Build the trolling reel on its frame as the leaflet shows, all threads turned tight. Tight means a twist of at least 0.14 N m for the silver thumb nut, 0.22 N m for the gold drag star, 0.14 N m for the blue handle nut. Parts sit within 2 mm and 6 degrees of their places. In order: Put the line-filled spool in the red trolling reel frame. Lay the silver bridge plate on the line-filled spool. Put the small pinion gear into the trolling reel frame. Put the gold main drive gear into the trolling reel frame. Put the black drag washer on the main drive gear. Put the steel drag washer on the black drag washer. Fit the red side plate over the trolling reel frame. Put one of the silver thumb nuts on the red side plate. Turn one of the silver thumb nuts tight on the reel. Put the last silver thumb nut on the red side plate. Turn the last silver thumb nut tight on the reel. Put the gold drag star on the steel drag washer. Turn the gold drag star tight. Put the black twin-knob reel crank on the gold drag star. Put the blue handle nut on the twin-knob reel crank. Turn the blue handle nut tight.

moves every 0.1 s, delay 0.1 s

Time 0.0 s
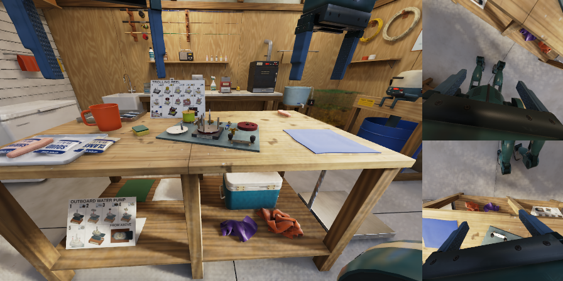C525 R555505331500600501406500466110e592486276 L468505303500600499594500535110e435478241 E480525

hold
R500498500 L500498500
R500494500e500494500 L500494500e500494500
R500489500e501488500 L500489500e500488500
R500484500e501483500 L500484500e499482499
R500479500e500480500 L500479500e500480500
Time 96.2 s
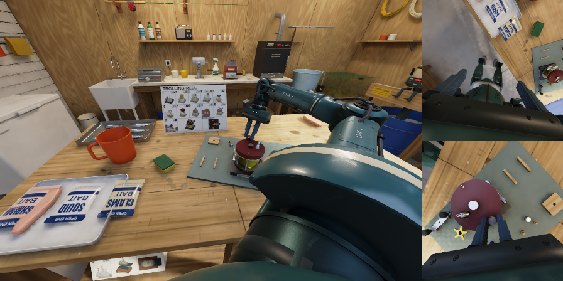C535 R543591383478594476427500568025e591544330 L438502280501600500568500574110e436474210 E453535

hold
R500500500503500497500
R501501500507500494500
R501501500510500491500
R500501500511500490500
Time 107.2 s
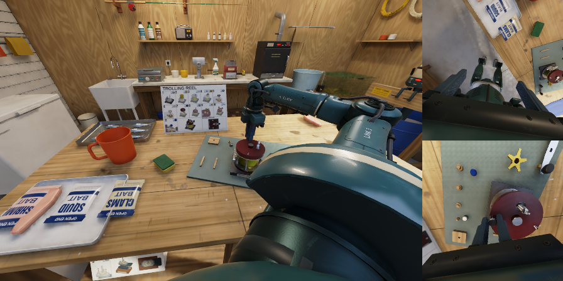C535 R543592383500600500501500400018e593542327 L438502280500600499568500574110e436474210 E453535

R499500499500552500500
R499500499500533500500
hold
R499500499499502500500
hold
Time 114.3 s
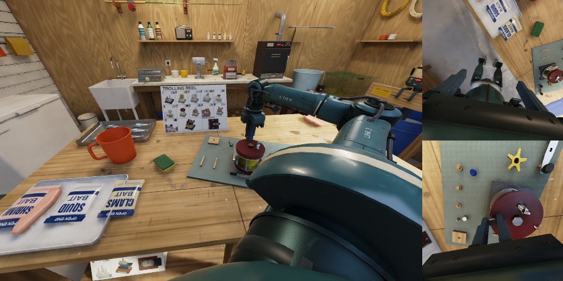C535 R543592383500600500511500401019e593542327 L438502280500600499568500574110e436474210 E453535

R499500499500551500500
R499500499500533500500
hold
hold
hold
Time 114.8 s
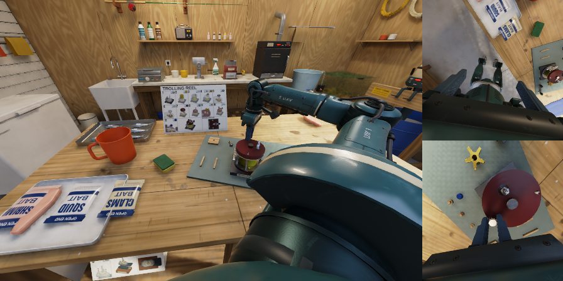C535 R543592383500600500444501417019e593542327 L438502280500600499568500574110e436474210 E453535

R499500499500500500510
R499500499500500500508
R500500500500499500500
hold
R501500501500488500500
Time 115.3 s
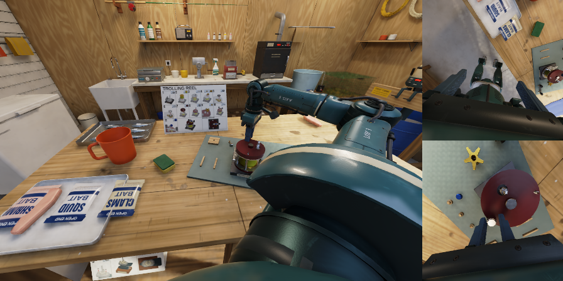C535 R543592383500600500444500417027e593542327 L438502280501600500568500574110e437474210 E453535

R500500500500467500500
R500500500500451500500
R500500500500445501500e501502500
R500500501500445501500
R500499501500445500500
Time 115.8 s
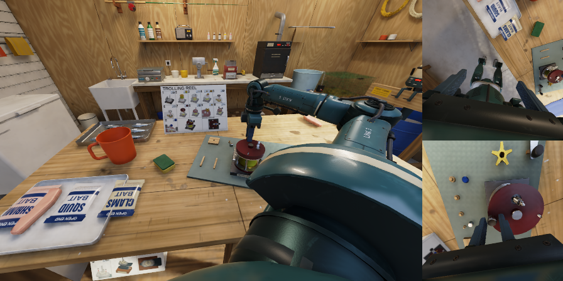C535 R543592383500600500513500401027e593543327 L438502280501600500568500574110e437474210 E453535

R500500500500445500500
R500500500500445500500
R500500500500446500500
R500500500500445500500
R500500501500445501500e501502500
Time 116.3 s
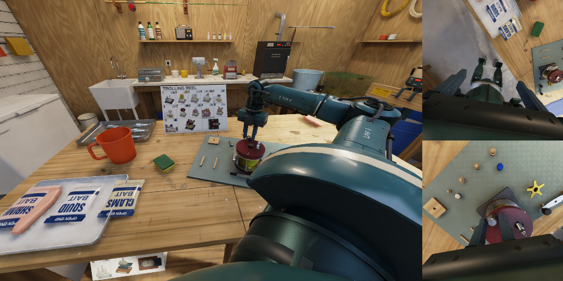C535 R543592383501600500591500458027e593542327 L438502280500600500568500574110e436474210 E453535

R500500501500445501500
R500500500500445501500
R500500500500445500500
R499500500500446500500
R499500500500446500500
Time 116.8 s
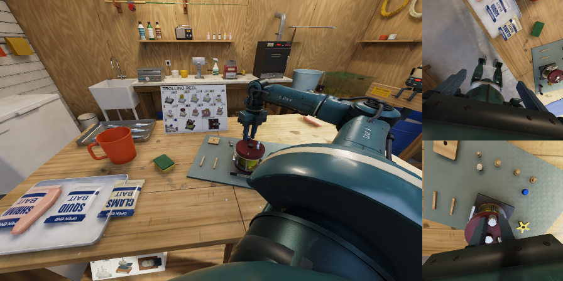C535 R543592383500600500584500554027e593542327 L438502280500600500568500574110e437474210 E453535

R500500500500445501500
R500500500500445501500e501502500
R500500500500445500500
R499500500500445500500
R500500499500445500500
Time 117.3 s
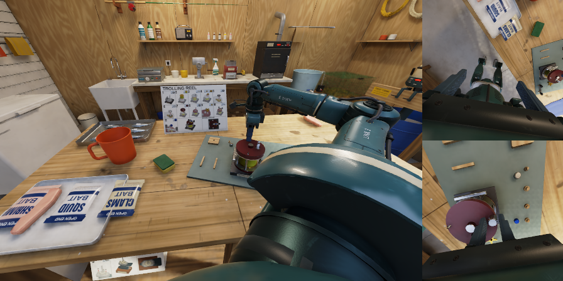C535 R543592383500600500509500600027e593543327 L438502280500600500568500574110e436474210 E453535

R500500499500445501500
R500500500500445501500
R500500500500445500500e501502500
R500500500500445500500
R500500500500445500500
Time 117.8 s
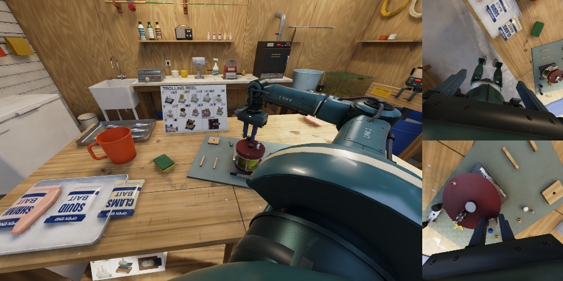C535 R543592383500600500421500561027e593543327 L438502280501600500568500574110e437474210 E453535

R500500500500458500500
R500500500500479500500
hold
hold
R500500500500500500473
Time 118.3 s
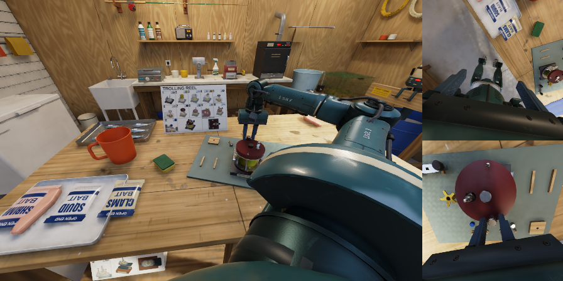C535 R543592383500600500400500506027e593542327 L438502280500600499568500574110e437474210 E453535

hold
hold
hold
hold
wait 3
R500500500500523500500
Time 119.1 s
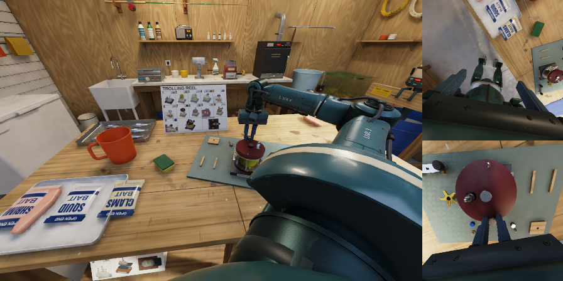C535 R543592383500600500400500506018e593542327 L438502280500600499568500574110e436474210 E453535

R500500500500547500500
R500500500500556500500
R500500500500556500500e500503502
R500500500500557500500
R500500500500557500500
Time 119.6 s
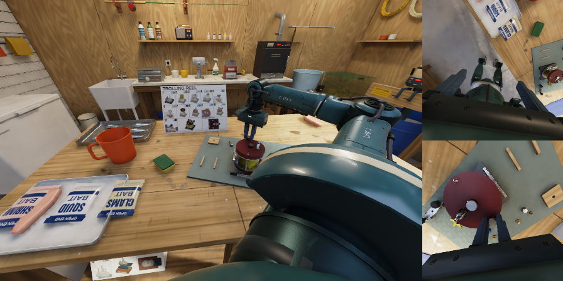C535 R543592383500600500430500572018e593543327 L438502280501600499568500574110e437474210 E453535

R500500500500557500500
R500500500500557499500
R500500500499557499500
R500500500499556500500
R501500500500556500500
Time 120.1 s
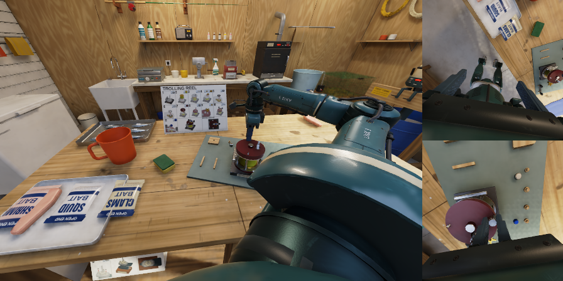C535 R543592383500600500537500593018e593542327 L438502280500600499568500574110e436474210 E453535

R501500500500557500500e501502500
R501500500500557499500
R501500500500557499500
R501500499500557499500
R501500499500557499500
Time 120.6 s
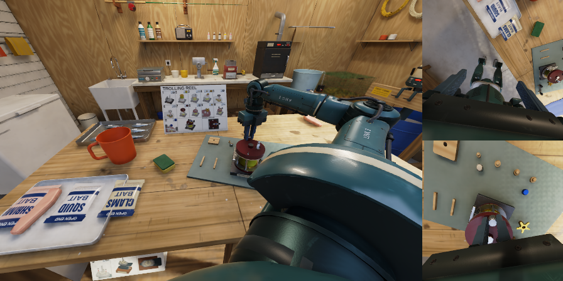C535 R543592383500600500599500515018e593542327 L438502280501600499568500574110e437474210 E453535

R500500499500556499500
R500500499500553499500
R500500499500539500500e501502500
R500500499499524500500
R500500499499516500500
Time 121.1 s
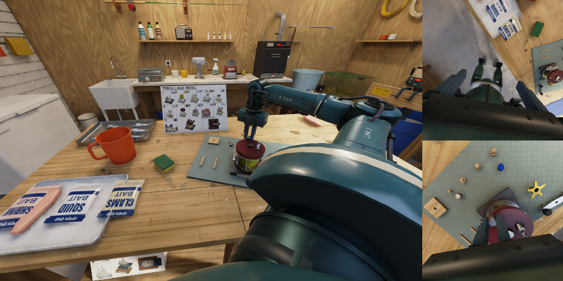C535 R543592383500600501578500437018e593542327 L438502280501600499568500574110e437474210 E453535

R500500499500514500500
R500500499500514500500
R500500499500514500500
R500500499500514500500
R500500499500514500500
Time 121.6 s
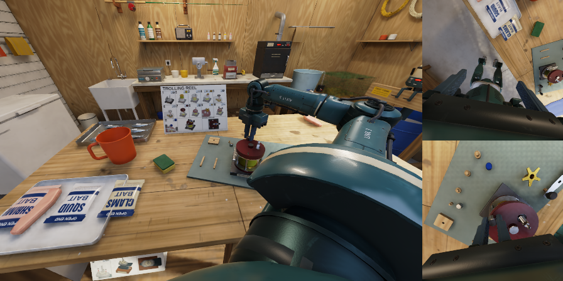C535 R543592383500600500558500418018e593542327 L438502280500600499568500574110e437474210 E453535

R500500499500514500500
R500500499499514500500
R500500499499514500500
R500500499500514500500
R500500499500511500500
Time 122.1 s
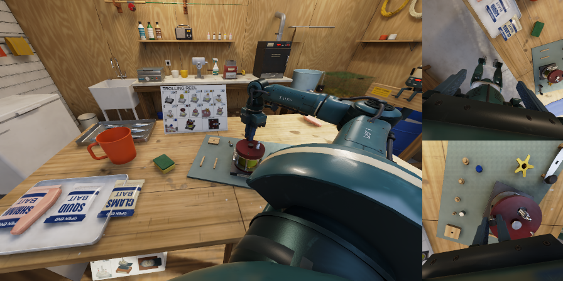C535 R543592383500600500533500405018e593542327 L438502280500600499568500574110e437474210 E453535

R500500499500507499500
R500500499499505499500
R500500499499505500500
R500500499500505500500
R500500499500505500500
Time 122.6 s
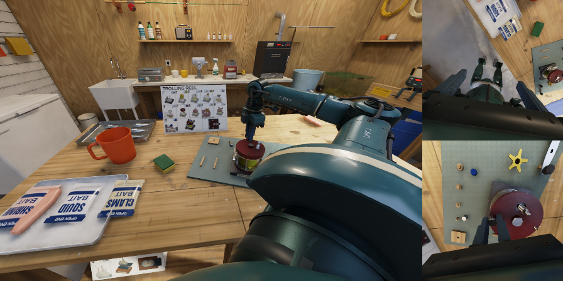C535 R543592383500600500522500402018e593542327 L438502280501600499568500574110e437474210 E453535

R500500499500505500500
R500500499499505500500
R500500499499505500500
R500500499500505500500
R500500499500505500500
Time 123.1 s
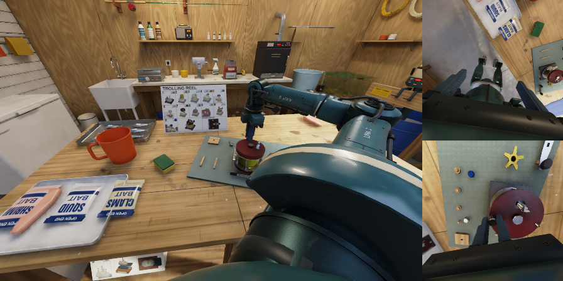C535 R543592383500600500512500401018e593542327 L438502280501600499568500574110e437474210 E453535

R500500500500499500500
hold
hold
hold
hold
R500500500500500500512
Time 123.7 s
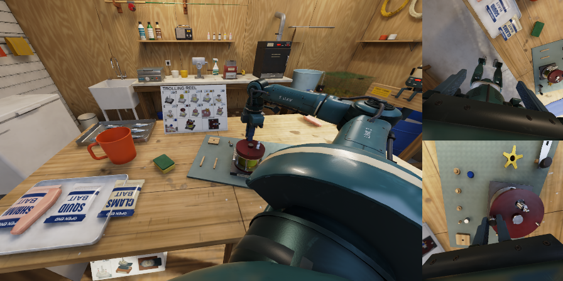C535 R543592383500600501512501401018e593542327 L438502280500600499568500574110e437474210 E453535

hold
hold
hold
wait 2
R500490501500499500500
R499481502500495500500
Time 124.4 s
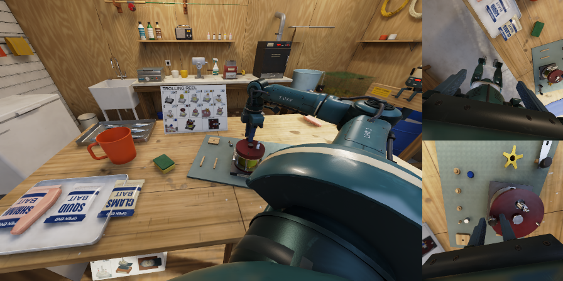C535 R543592383500600500512500401030e593542327 L438502280500600499568500574110e437474210 E453535

R495481508500478500500
R492487514500460500504
R491494519500451500500
R490499520500449500500
R490502520500449501500
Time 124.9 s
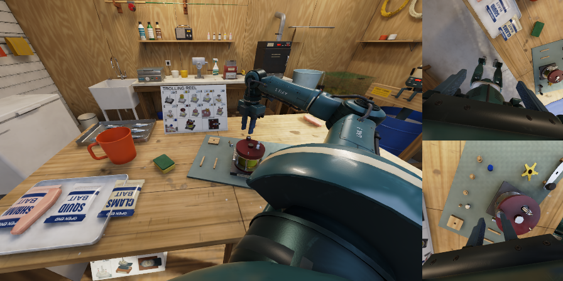C535 R540585388500600500558500418034e588544332 L438502280500600500568500574110e437474210 E453535

R490503520500449501500
R490505520501449500500
R490506519501449500500
R490508519501449500500
R491510518500449500500
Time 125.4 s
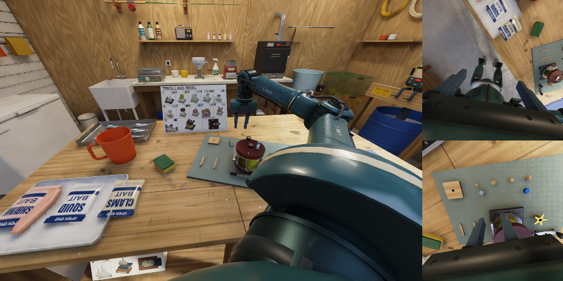C535 R535587400500600500600500507034e577547341 L438502280500600500568500574110e437474210 E453535

R492513517500449500500e485503509
R492514515501449501500e487501508
R493516513501449501500
R494518510501449500500
R496521508500449500500
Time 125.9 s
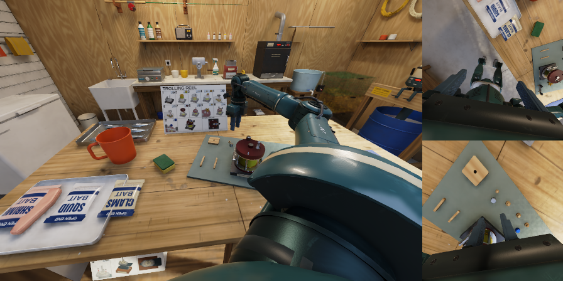C535 R530594408500600500553501585034e569549345 L438502280500600500568500574110e437474210 E453535

R498521506500449500500
R499522503500449501500
R499522501501449501500
R499523501501449500500
R500522500500452500500
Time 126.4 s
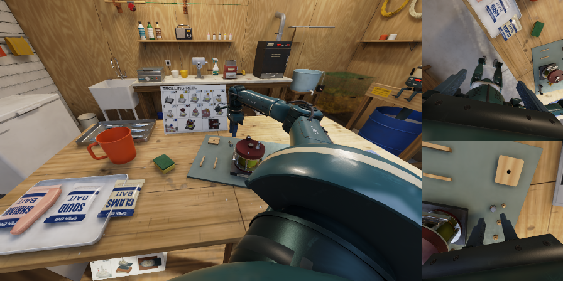C535 R529606410500600500463500593034e568552345 L438502280500600500568500574110e437474210 E453535

R500520500500464500500
R501518500500478500500
R500511500500490500500
hold
hold
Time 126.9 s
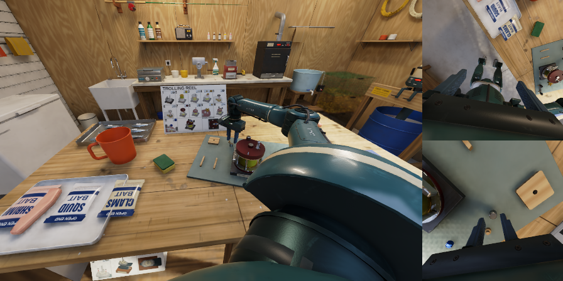C535 R529615410500600500425500566034e567554345 L438502280500600499568500574110e437474210 E453535

hold
R500507500
R500515500
R500518500
R500515500
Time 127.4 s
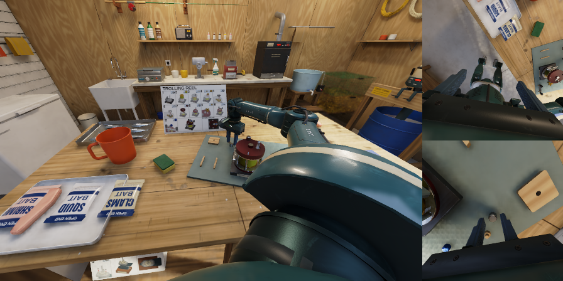C535 R529620410500600500425500566034e567555346 L438502280501600499568500574110e437474210 E453535

R500508500
hold
R500500500500501501500
R500500500500501501466
hold
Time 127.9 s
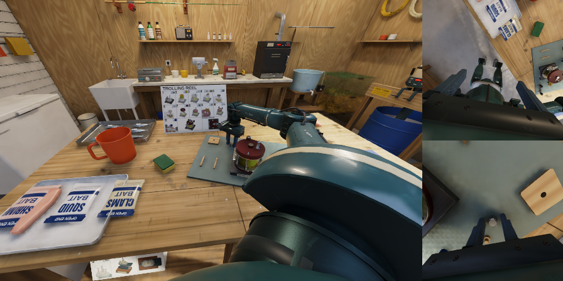C535 R529622410500600500426500567032e566556346 L438502280501600500568500574110e437474210 E453535

hold
hold
hold
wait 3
R500490500
R500478500
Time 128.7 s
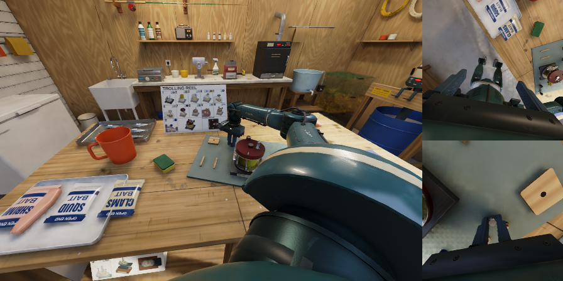C535 R529620410499600500426500567018e567556345 L438502280501600499568500574110e437474210 E453535

R500465500
R499457500
R500451498
R501450494
R503454483
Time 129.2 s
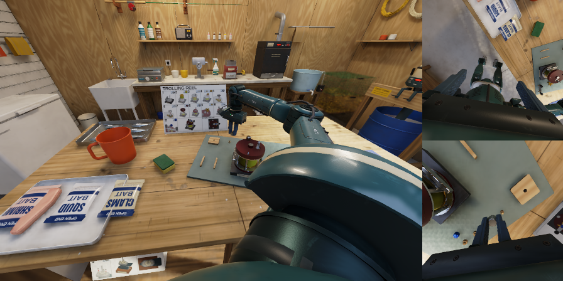C535 R529598409499600500426499567018e569550345 L438502280501600499568500574110e437474210 E453535

R505461471
R507474459
R508486451
R509494447
R509496446
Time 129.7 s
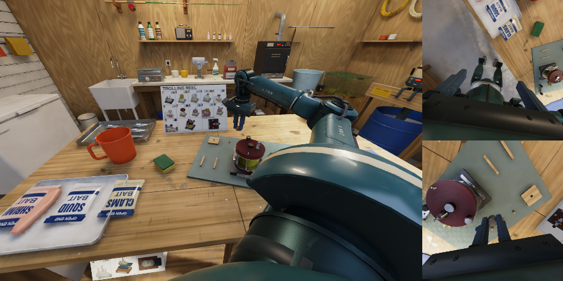C535 R532585390500600501426499567018e581546338 L438502280501600499568500574110e437474210 E453535

R508497446
R508498447e527495472
R508501450e522497473
R507504456
R505510470
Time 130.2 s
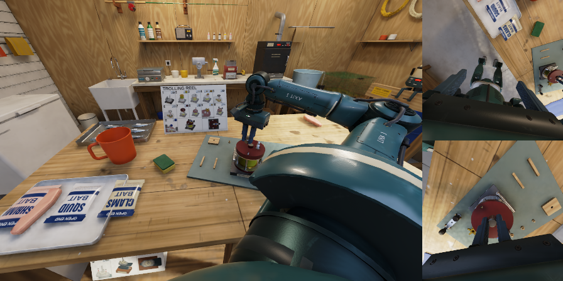C535 R537584364500600501426499567018e597542322 L438502280501600499568500574110e436474210 E453535

R502513484
R500510494499500499500
hold
hold
hold
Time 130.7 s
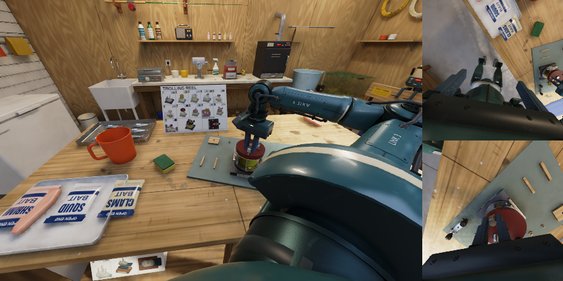C535 R538588357500600500426500567018e601540317 L438502280501600499568500574110e437474210 E453535

R499501500
R498503501
R498504502
R499505502
R499505500
R500505500
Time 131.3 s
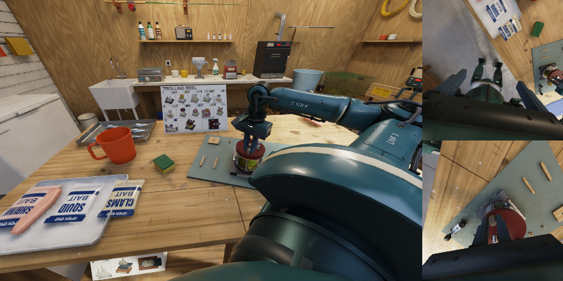C535 R537590358500600500426500567018e600540318 L438502280500600500568500574110e437474210 E453535

R500505500
R500506500
R500505500
hold
R500500500
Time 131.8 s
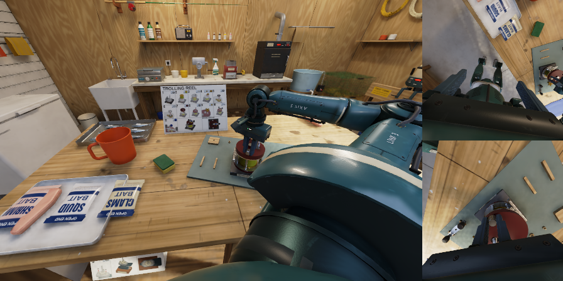C535 R537592358501600501426500567018e600540318 L438502280500600500568500574110e436474210 E453535

hold
hold
hold
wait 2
R499500500499521501500
R499500500499543500500
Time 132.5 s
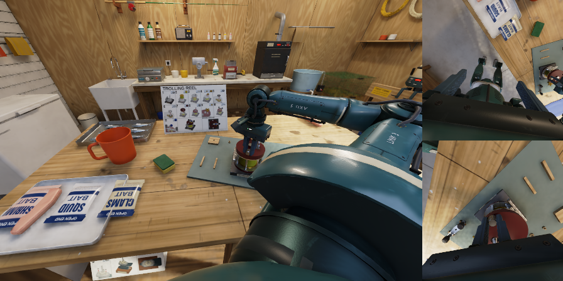C535 R537592358500600500434500575018e600540318 L438502280500600500568500574110e436474210 E453535

R499500500500552500500
R499500500500552499500
R499500500500552499500e500502501
R499500500500552500500
R499500500500553500500
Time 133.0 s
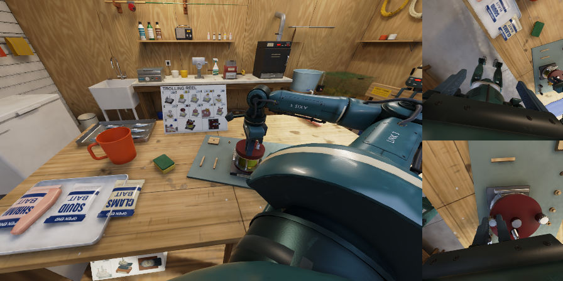C535 R537592358500600500523500597018e600540317 L438502280500600499568500574110e436474210 E453535

R500500500499553499500
R500500500499552499500
R500500501500552500500e500502500
R500500501500553500500
R500500500500553499500
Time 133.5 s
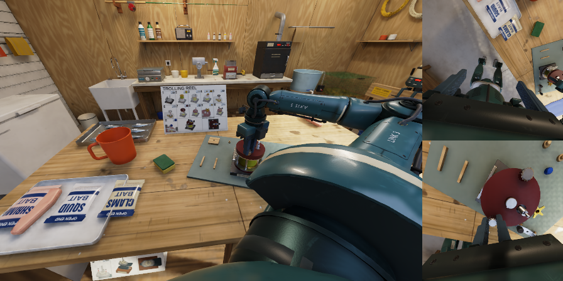C535 R537592358500600500593500536018e600539318 L438502280500600500568500574110e436474210 E453535

R500500500500553499500
R500500500500552499500
R500500500500552499500e499501501
R500500500500553499500
R500500500499553499500
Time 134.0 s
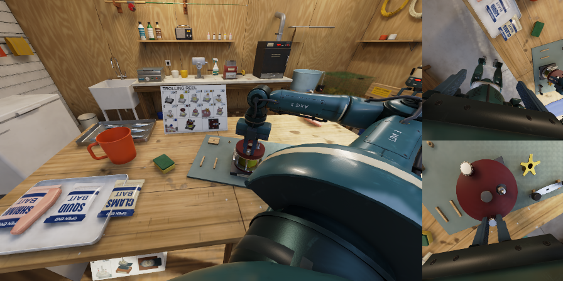C535 R537591358500600500588500452018e600538317 L438502280500600500568500574110e436474210 E453535

R500500500499552499500
R501500500500552499500e499501501
R500500500500553499500
R500500499500553499500
R500500499499549499500
